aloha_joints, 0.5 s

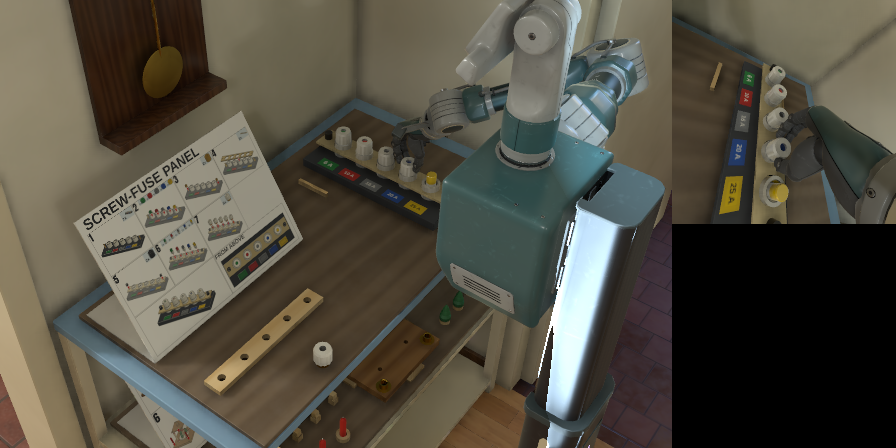R joints 33 78 -61 112 30 -55 78, 473 -374 97, 1 0 -100, 91 -41 1, 27, tips 10 26 124, 25 68 125, 6 69 125, -10 43 56, -22 41 51. Torso joints 759. Base. Camera -354 931 1309, 46 -58 -67, -79 -62 0
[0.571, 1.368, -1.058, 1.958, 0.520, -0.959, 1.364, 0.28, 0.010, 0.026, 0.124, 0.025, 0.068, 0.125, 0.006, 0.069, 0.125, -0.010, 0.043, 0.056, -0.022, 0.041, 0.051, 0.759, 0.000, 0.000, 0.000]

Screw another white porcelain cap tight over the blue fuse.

[0.570, 1.365, -1.057, 1.958, 0.516, -0.972, 1.375, 0.45, 0.013, 0.016, 0.124, 0.024, 0.077, 0.125, 0.006, 0.076, 0.125, -0.010, 0.041, 0.060, -0.022, 0.041, 0.052, 0.759, 0.000, 0.000, 0.000]
